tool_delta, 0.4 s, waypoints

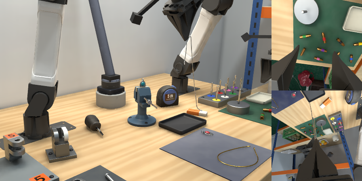R 128 83 801, 50 82 27, -48 1 88, 0. L 412 215 913, -3 100 0, 74 2 67, 75. Camera 335, 0 28 96, 100 -2 0

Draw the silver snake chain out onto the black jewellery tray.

R528502546483516501500 L500500500
